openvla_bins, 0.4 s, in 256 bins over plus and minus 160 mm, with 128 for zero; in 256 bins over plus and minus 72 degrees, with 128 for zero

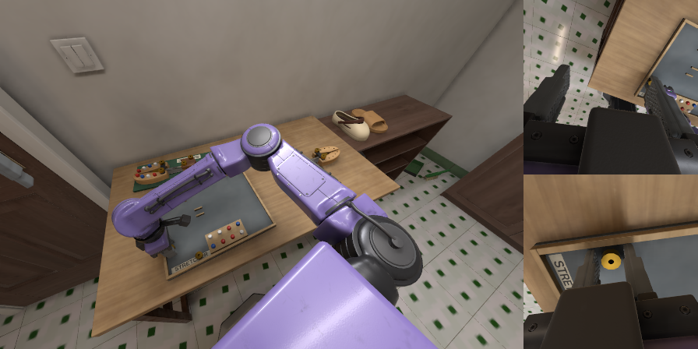R -292 234 558, 0 66 75, -50 -65 57, 32. L -533 36 341, 0 66 75, 78 -47 41, 94. Base. Head -39 49. Camera 597, 0 -66 -75

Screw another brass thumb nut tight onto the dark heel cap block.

128 128 128 128 128 128 0 128 128 128 128 128 128 255 128 128 128 128 128
